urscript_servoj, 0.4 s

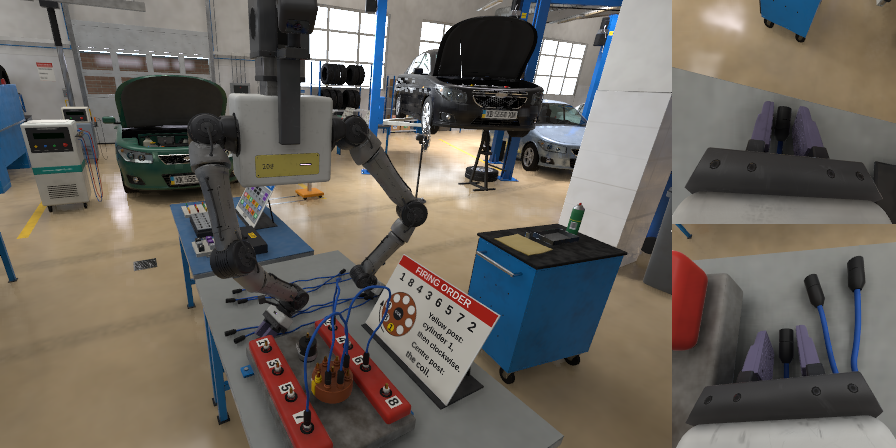R joints 33 -1 -134 69 41 -100 9, 165 -119 22, 20 -74 -64, -96 -27 0, 30. L joints 19 43 -114 85 23 -86 16, 53 424 22, -15 75 -64, 98 20 0, 26. Torso joints 681. Base. Camera 1182 -300 849, -85 37 -37, 38 92 4
servoj([0.5690, -0.0188, -2.3357, 1.1995, 0.7139, -1.7372, 0.1626]) # right
rq_move(172) # right
servoj([0.3303, 0.7453, -1.9901, 1.4768, 0.4041, -1.5024, 0.2801]) # left
rq_move(183) # left
set_torso([0.681])
set_base([0.000, 0.000, 0.0000])

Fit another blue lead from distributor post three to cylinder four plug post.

servoj([0.5643, -0.0161, -2.3315, 1.1932, 0.7066, -1.7339, 0.1576]) # right
rq_move(254) # right
servoj([0.3284, 0.7396, -1.9890, 1.4685, 0.4054, -1.4999, 0.2790]) # left
rq_move(254) # left
